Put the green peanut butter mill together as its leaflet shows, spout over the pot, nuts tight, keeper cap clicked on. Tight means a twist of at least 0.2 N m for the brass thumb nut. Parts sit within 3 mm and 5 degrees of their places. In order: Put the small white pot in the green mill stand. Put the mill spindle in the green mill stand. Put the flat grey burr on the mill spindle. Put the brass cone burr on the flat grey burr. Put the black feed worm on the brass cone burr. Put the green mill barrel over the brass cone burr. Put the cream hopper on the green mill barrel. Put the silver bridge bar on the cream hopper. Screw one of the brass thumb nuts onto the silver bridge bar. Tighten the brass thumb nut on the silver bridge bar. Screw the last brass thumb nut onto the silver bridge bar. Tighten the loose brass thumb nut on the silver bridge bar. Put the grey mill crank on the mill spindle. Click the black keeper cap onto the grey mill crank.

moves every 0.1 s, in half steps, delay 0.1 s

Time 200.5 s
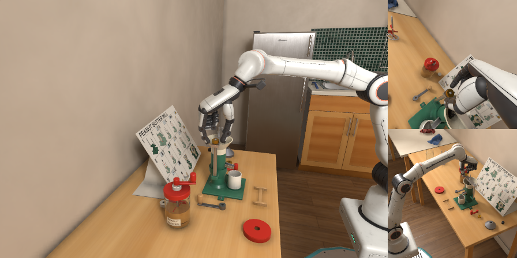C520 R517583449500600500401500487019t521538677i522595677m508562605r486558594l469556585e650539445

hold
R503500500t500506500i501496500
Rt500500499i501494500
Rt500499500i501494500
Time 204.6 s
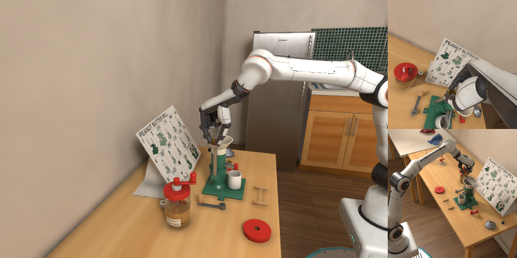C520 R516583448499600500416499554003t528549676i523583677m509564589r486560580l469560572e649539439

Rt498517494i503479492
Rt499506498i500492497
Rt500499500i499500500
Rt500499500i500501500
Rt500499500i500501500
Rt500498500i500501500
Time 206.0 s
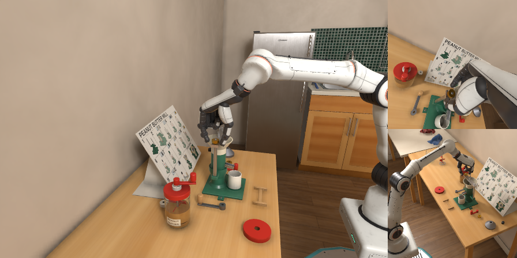C520 R517583448500600500416500554022t522536676i521598678m509562601r486557592l470556580e650539439

Rm500500503l500500502
Rt500501500i500498500l501499504
R504496504500494500500t500504499i500496499r500500499l501499502
R505496509500488500500t500501500i500499500r500499500l501500502
R505496509500480500500t500504499i500496499m500501500r500500499l501500500
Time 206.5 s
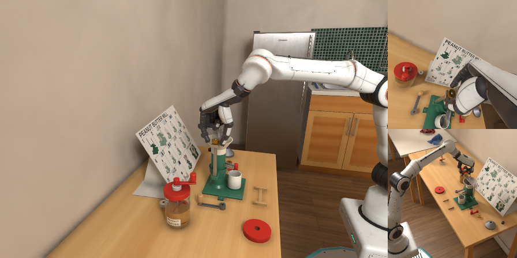C520 R517583449500600500415500553019t522537676i522595678m509561605r486557594l470555584e650539439

R504498504500472500500t500509498i501491498m500500496r500500496l500501497
R503498500500468500500t501513497i502487497m500500495l501500496
R503498500499468501500t499496501i499504501m499500502r500500501l500500501
R501496501499468501500t499493502i498508502m499500503
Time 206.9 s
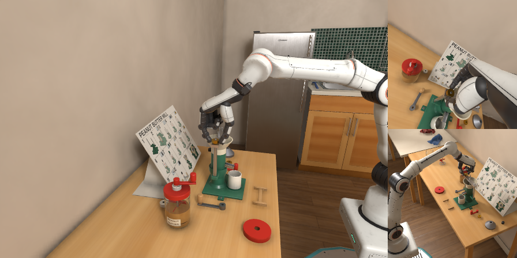C520 R517583449501600501406500535010t522543675i523588676m509561601r486557590l470556581e652538441

R501496504499466501500t499493502i498509502m500500503
R503498503499466501500t500497501i500503501m500501501
R503498503499468501500t500501500i500501500
R503498500499470501500i500499500
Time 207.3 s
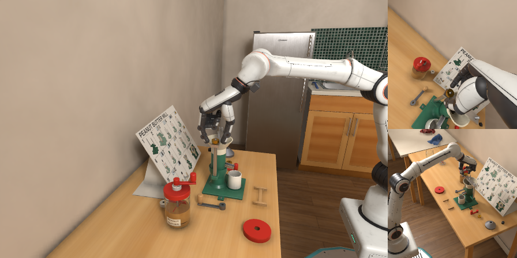C520 R517583450500600501401500510021t521536677i521597678m509561605r486557593l470556584e652538443

R503498500497470500500
R503498500497476500500
R501498501499486501500
R503498503499494501500
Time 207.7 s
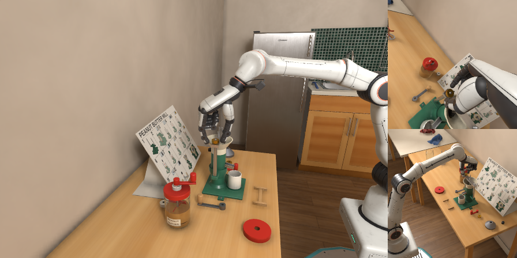C520 R517583449500600500401500489020t521538677i522596678m509562605r486557593l470556584e650539445

hold
R503498500
R503498500500500500500
hold
hold
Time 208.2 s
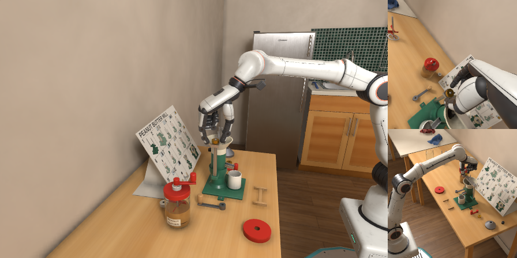C520 R517583450500600500401500486020t521538677i522596678m509562605r486557593l470556584e650539445

Rt500506500i500493500
R503496500
Rt500506500i500493500
Rt500500499i500493499
Ri500493499
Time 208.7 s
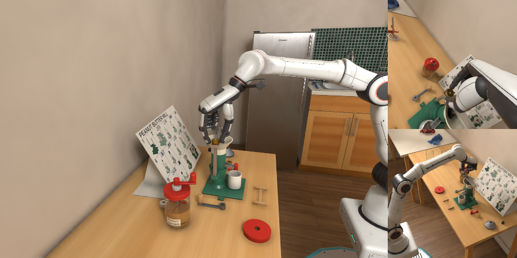C520 R517583450500600500401500486013t521541677i522590679m509562605r486557593l470556584e650539445

Rt501506499i501495499
Rt501518496i502486496m500500497r500500497l501500498
Rt503528492i504477491m500500495r500500496l501500496
Rt503531490i505472489r500500496
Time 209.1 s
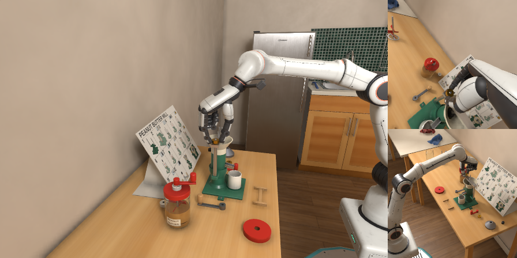C520 R517583450500600500401500486010t521543677i522587678m509562603r486557592l470556583e650539445

Ri505472489m500500495r500500496l501501496
Rm500500496r500500496l501501496
Rm500500496r500501496
Rm500500496r500501496l500501497
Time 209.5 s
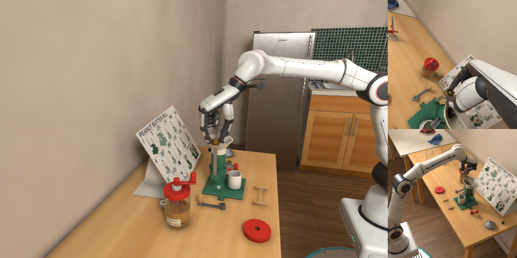C520 R517583450500600500401500486009t521543677i522586678m509563598r486557587l470557578e650539445

Rm500500496r499501496l500501497
Rm500500496r499501496l500501497
R503498500500506500500m500500496l500501497
R503498500500522500500m500501496r500502498
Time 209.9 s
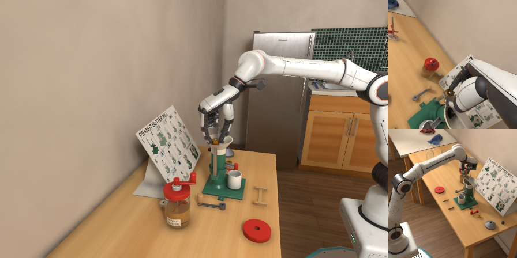C520 R517583450500600500401500487009t521543677i522586678m509563593r486558582l470558574e650539445

R503496500500534500500
R503496500500536500500
R501498501500536500500m500500499r499502499l500501500
R503498503503538500500
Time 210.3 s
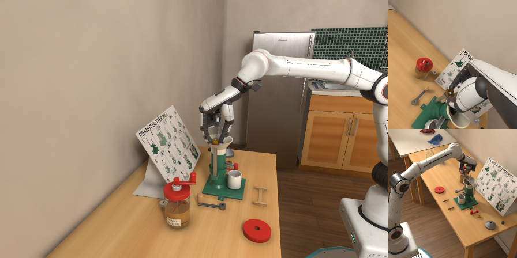C520 R517583449500600499401500511009t517544676i522585678m509564590r486559580l469559573e652538443

R503496503503538500500t509530490
R504496502501538499500
R504496502501536499500
R504496502503536500500t513530491
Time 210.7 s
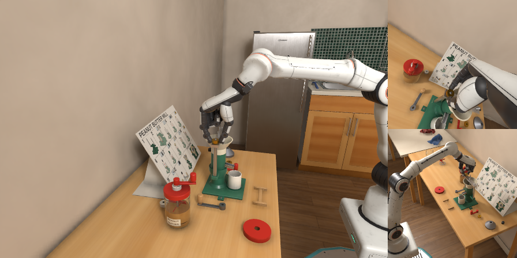C520 R517583449500600499408500539008t514544676i523585678m509564589r485561580l469560572e652538441

R504496502503532500500
Rt516530491
hold
hold
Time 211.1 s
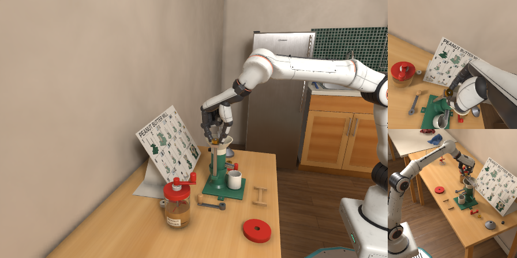C520 R518583451499600500416499554008t517545676i523585678m509564589r485561580l469560572e651538439

R499498496499500499500
hold
hold
R503498500500500500500t513530490i504475491
hold
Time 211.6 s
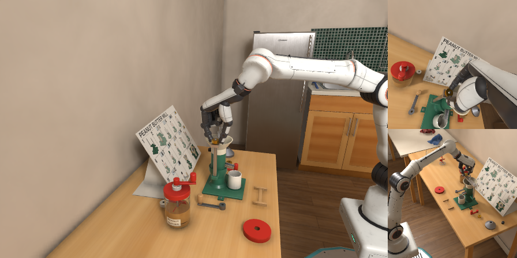C520 R518583451500600500416500554008t517545677i523584678m509564589r485561580l469560572e650539439

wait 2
Rt511527491i504478492
Rt505512497i501490497
Rt500499500i499500500
Ri499501500
Rt501499500i500501500
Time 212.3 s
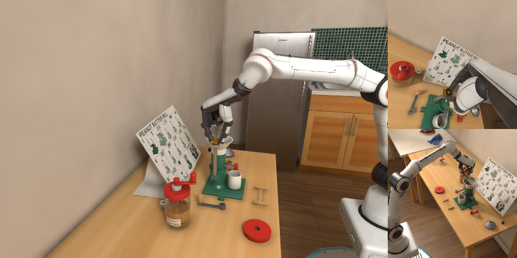C520 R518583451500600500416500554009t518544677i522585678m509564589r485561580l469560572e650538439

Rt501499500i500502500
Rt502497500i500503500r501500500l499500500
Rt503492500i500510500m500498507r501499502l500497504
Ri499509500m500499506r501497509l500498504
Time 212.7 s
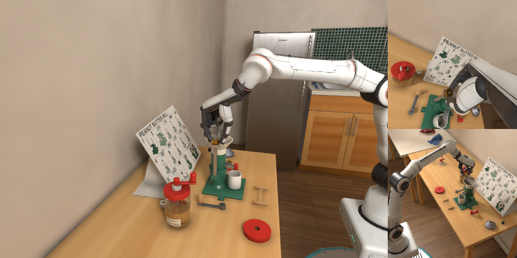C520 R518583450500600500416500554013t518541677i522588678m509564589r486561580l468560572e650538439

Rt501497500i499506500m500499511r500498506l501499506
Rt501501500m499500506l501500503
Rm499501506r499500503l502497505
Rm500500503l501498504
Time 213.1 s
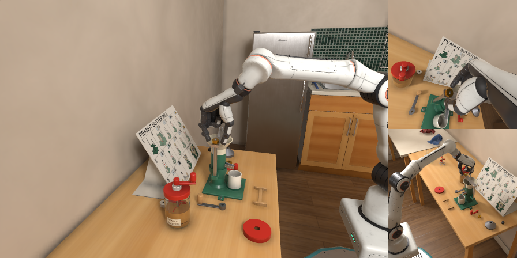C520 R518583450500600500416500554022t521535677i521597678m509562600r486558587l469558578e650539439

Rm500500503l501498504
Rm500500503r500500503
Rm500500503r500500503l501500502
Rr500500503
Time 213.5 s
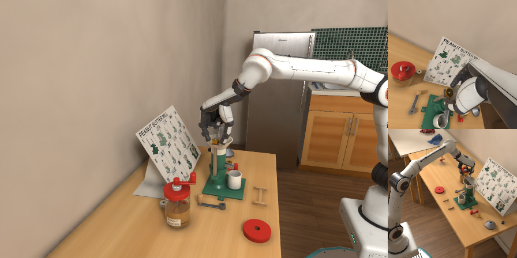C520 R518583450500600500416500554022t521536677i521597678m509562603r486558590l470555583e650539439

Rt500499500r500499502
Rt500498500i500501500
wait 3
R501486499
R501472499
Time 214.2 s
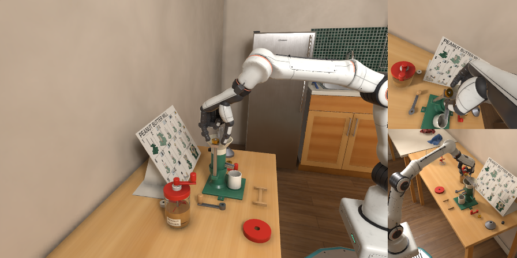C520 R518583450500600500416500554024t521534677i521598678m509562605r486557594l470555584e650539439

R503456500
R503444503
R503448503
R501462501
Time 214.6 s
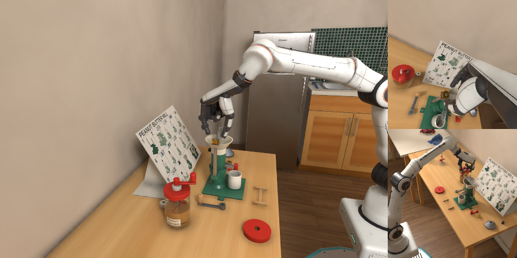C520 R518574450500600500416500554024t521534677i521599678m509562605r486557594l470555584e648539439

R501478501
hold
hold
R504498502
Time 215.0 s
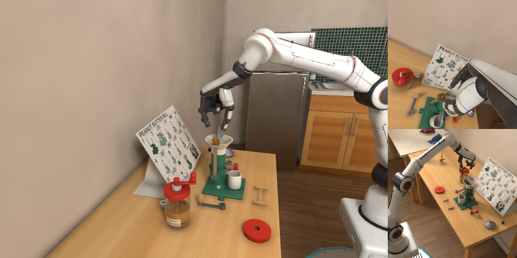C520 R517569450500600500416500554024t521534677i521599678m509562605r486557594l470555584e646541439

hold
hold
R504496502
hold
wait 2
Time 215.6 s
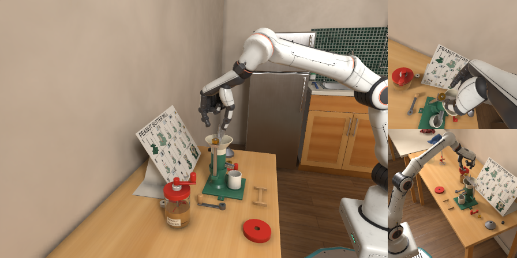C520 R518569451500600500416500554024t521534677i521599678m509562605r486557594l470555584e646540439

R503502500500494500500t500502500i500498500
R504508499500486500500t501508499i501492499m500500499r500500499l500500499
R503514500500480500500t500503500i500497500m500500501r500501500l500500501
R503518497499474501500t500507498i500493498m500500499r500500499l500500499
R503520497499470501500t500499500i499501500m500500501r500500501l500500501
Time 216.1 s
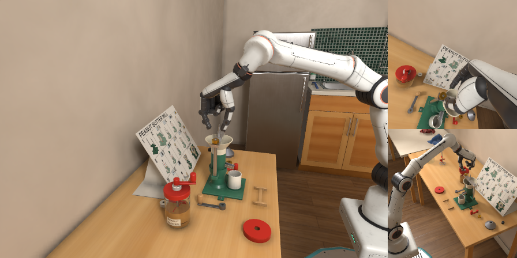C520 R518571450501600500411500546016t522539676i522593678m509561605r486557593l470555584e648540440

R503520500499470501500
R501528499499474501500
R504534499499480501500i500501500
R504534499499488501500t500499500
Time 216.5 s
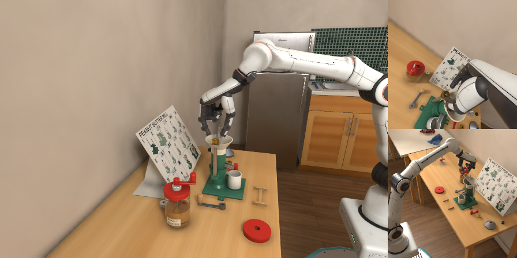C520 R517577449501600500403501526017t521539676i521594678m509561605r486557594l470555585e651538441

R503528500
R501514501
R504502502
hold
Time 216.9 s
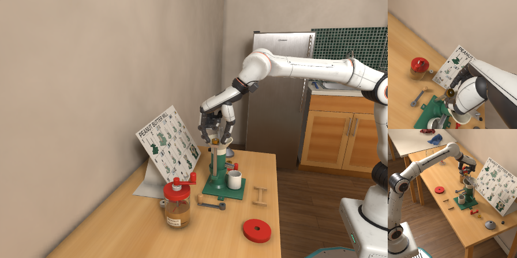C520 R517583449500600500402500520018t521538676i522595678m509561606r486557594l470555585e653538442

hold
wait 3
R501498501
R500498500
hold
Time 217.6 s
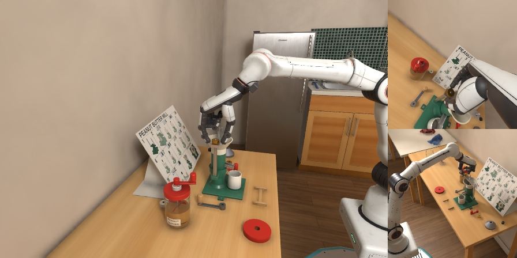C520 R518583449500600500402500521018t521538676i522595678m509562606r486557594l470555585e653537442

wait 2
Rt500504500i500496500
hold
Rt500504500i500496500
Rt500504500i500496500
